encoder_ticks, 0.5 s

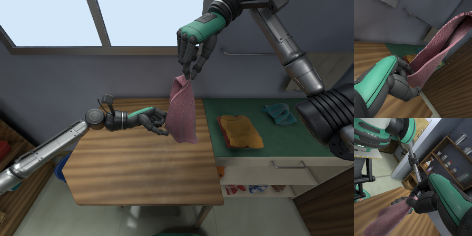R joints 79 20 -42 74 116 -108 -60, 440 -33 1202, -15 21 -97, -56 79 26, 0, tips 18 40 123, 17 54 124, 7 45 63, -10 43 56, -22 42 51. L joints 29 49 -40 108 110 -41 16, 429 30 1011, -37 -85 -38, -92 40 0, 18, tips 15 -24 124, 15 -70 125, 6 -44 74, -10 -40 66, -22 -39 60. Torso joints 316. Base. Head 0 41. Camera 109 0 1375, 71 0 -70, 0 -100 0
2945,2270,1571,2884,3366,814,1364,0,18,40,123,17,54,124,7,45,63,-10,43,56,-22,42,51,2380,2608,1596,3272,3298,1577,2226,18,15,-24,124,15,-70,125,6,-44,74,-10,-40,66,-22,-39,60,316,0,0,2048,2048,2519

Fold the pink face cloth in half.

2945,2270,1571,2884,3366,813,1363,0,20,72,106,23,25,108,7,45,63,-10,43,55,-21,42,51,2374,2596,1599,3251,3308,1567,2202,16,16,-28,124,15,-67,125,6,-43,74,-10,-40,66,-21,-39,60,316,0,0,2048,2047,2519
